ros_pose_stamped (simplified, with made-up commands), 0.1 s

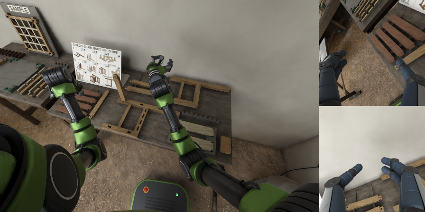R 735 72 1169, 95 -26 -16, -29 -92 -26, 43, tips 0 -31 145, 12 30 147, -12 30 147. L 507 588 1054, 7 70 -71, 55 -62 -56, 116, tips 0 67 145, 12 -66 147, -12 -66 147. Base. Head 8 55. Camera 107 13 1630, 56 8 -82, 14 -99 0
right_pose: {position: {x: 0.7355, y: 0.0722, z: 1.1687}, orientation: {x: -0.735, y: 0.201, z: -0.648, w: 0.001}}
right_gripper: {position: 0.0432}
right_thumb: {thumb_x: 0.0000, thumb_y: -0.0305, thumb_z: 0.1453}
right_index: {index_x: 0.0115, index_y: 0.0297, index_z: 0.1468}
right_middle: {middle_x: -0.0115, middle_y: 0.0298, middle_z: 0.1465}
left_pose: {position: {x: 0.5069, y: 0.5882, z: 1.0536}, orientation: {x: -0.890, y: -0.254, z: -0.140, w: 0.352}}
left_gripper: {position: 0.1156}
left_thumb: {thumb_x: 0.0000, thumb_y: 0.0668, thumb_z: 0.1452}
left_index: {index_x: 0.0115, index_y: -0.0659, index_z: 0.1466}
left_middle: {middle_x: -0.0115, middle_y: -0.0659, middle_z: 0.1466}
base: {forward: 0.0000, left: 0.0000, turn_left: 0.000}
head: {pan: 0.139, tilt: 0.961}

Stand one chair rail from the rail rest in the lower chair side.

right_pose: {position: {x: 0.7348, y: 0.0726, z: 1.1692}, orientation: {x: -0.735, y: 0.201, z: -0.648, w: 0.001}}
right_gripper: {position: 0.0429}
right_thumb: {thumb_x: 0.0000, thumb_y: -0.0303, thumb_z: 0.1452}
right_middle: {middle_x: -0.0115, middle_y: 0.0299, middle_z: 0.1464}
left_pose: {position: {x: 0.5063, y: 0.5884, z: 1.0538}, orientation: {x: -0.890, y: -0.254, z: -0.140, w: 0.353}}
left_gripper: {position: 0.1158}
left_thumb: {thumb_x: 0.0000, thumb_y: 0.0668, thumb_z: 0.1451}
left_index: {index_x: 0.0115, index_y: -0.0656, index_z: 0.1470}
left_middle: {middle_x: -0.0115, middle_y: -0.0657, middle_z: 0.1471}
base: {forward: 0.0095, left: -0.0543, turn_left: -0.064}
